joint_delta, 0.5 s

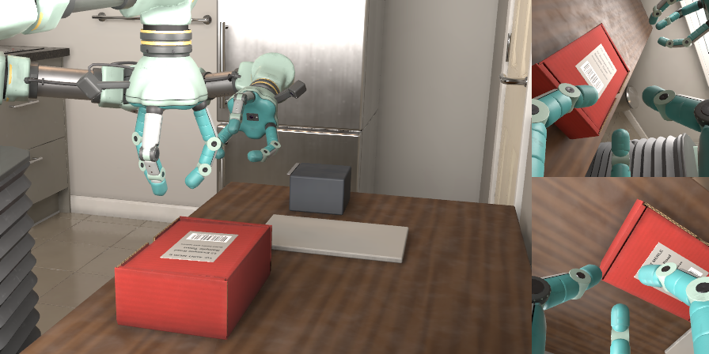R joints 116 41 -101 91 -111 119 113, 514 -249 985, 0 0 -100, 25 97 0, 39, tips 0 -27 147, 23 14 147, -24 14 146. L joints 81 24 -68 55 -69 97 -105, 586 15 972, -25 -91 -34, -9 -33 94, 46, tips 0 31 147, 27 -15 147, -27 -15 147. Torso joints 231. Base. Camera 629 -1086 1205, 0 97 -25, 100 0 2

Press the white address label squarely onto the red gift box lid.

done
